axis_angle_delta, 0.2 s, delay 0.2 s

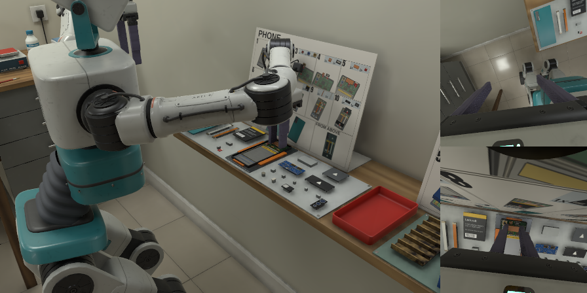R 510 -148 25, 0 0 -100, 17 -99 0, 30. L 235 281 218, 0 0 -100, 0 -100 0, 128. Base. Camera -87 -1009 569, 38 79 -47, 89 -45 -4

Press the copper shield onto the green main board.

right position: 0.0 0.0 0.0; rotation: -0.10 -0.94 -0.31 0.1; gripper: 3.5
base: 0.0 0.0 0.0
